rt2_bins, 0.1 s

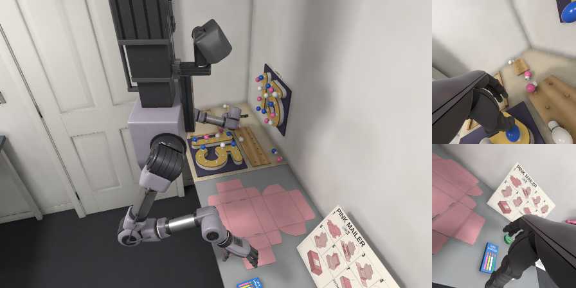R 295 -303 964, 1 -11 -99, 100 8 0, 96, tips 15 -12 123, 26 105 124, 5 106 125, -16 106 122, -40 102 103. L 283 669 919, -1 15 -99, 29 -94 -15, 40, tips 15 -19 124, 23 -74 125, 5 -74 125, -11 -40 66, -27 -38 60. Base. Camera 228 -957 2082, -2 78 -63, 100 1 -2

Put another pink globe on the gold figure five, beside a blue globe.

0 128 128 128 128 128 128 0 128 128 128 128 128 128 128 128 128 128 128 128 128 128 128 130 137 127 130 115 134 149 128 128 128 128 128 128 128 128 128 128 128 128 128 128 128 128 128 128
